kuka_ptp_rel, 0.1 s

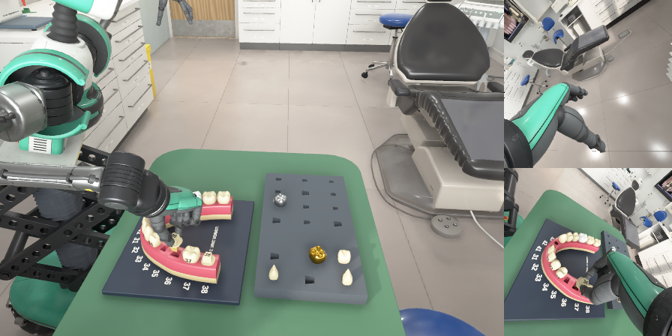R joints 97 119 -80 100 131 -79 -75, 336 -533 100, 0 0 -100, 61 79 0, 4, tips 15 33 124, 16 59 125, 7 45 62, -10 43 55, -22 42 50. L joints 9 76 60 118 87 -105 16, 408 435 278, 0 0 -100, -100 0 0, 96, tips 15 12 123, 21 -106 124, 4 -106 125, -13 -107 122, -28 -104 102. Torso joints 113. Base. Camera 365 -1063 584, 18 82 -55, 97 -22 -1

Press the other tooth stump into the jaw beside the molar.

R: PTP_REL {A1 -0.04, A2 0.01, A3 -0.51, A4 -0.01, A5 0.01, A6 0.40, A7 -0.37}
R: GRIP(0.0)
